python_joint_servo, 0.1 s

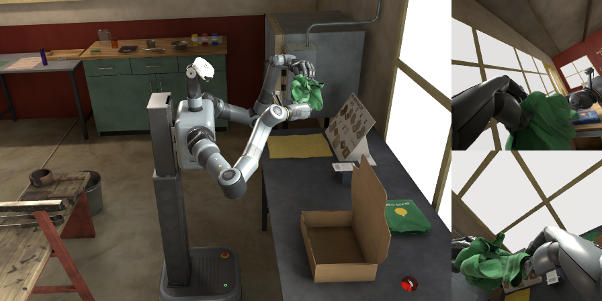R joints 40 78 -20 139 49 -41 129, 530 -62 476, 25 93 -26, 97 -25 3, 0, tips 15 37 125, 24 49 124, 6 50 126, -13 48 121. L joints 55 23 13 108 87 -78 3, 559 72 545, 11 -82 -56, -38 48 -79, 9, tips 17 -37 122, 25 -63 125, 6 -62 126, -14 -57 120. Torso joints 633. Base. Camera 191 -1769 1210, -1 88 -48, 100 -2 -4
right.servo_j([0.707, 1.362, -0.353, 2.433, 0.859, -0.719, 2.253])
right.gripper.move(0.000)
right.move_thumb(0.015, 0.037, 0.125)
right.move_index(0.024, 0.049, 0.124)
right.move_middle(0.006, 0.050, 0.126)
right.move_ring(-0.013, 0.048, 0.121)
left.servo_j([0.961, 0.404, 0.228, 1.882, 1.514, -1.359, 0.046])
left.gripper.move(0.009)
left.move_thumb(0.017, -0.037, 0.122)
left.move_index(0.025, -0.063, 0.125)
left.move_middle(0.006, -0.062, 0.126)
left.move_ring(-0.014, -0.057, 0.120)
torso.move(0.633)
base.move(0.000, 0.000, 0.000)

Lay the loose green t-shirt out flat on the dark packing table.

right.servo_j([0.933, 1.461, -0.402, 2.358, 1.213, -0.770, 2.044])
right.move_thumb(0.021, 0.074, 0.107)
right.move_index(0.022, 0.028, 0.114)
right.move_middle(0.006, 0.038, 0.119)
right.move_ring(-0.012, 0.048, 0.121)
left.servo_j([0.879, 0.360, 0.248, 1.929, 1.483, -1.335, 0.125])
left.gripper.move(0.000)
left.move_thumb(0.021, -0.065, 0.109)
left.move_index(0.023, -0.042, 0.117)
left.move_middle(0.006, -0.048, 0.120)
left.move_ring(-0.013, -0.054, 0.119)
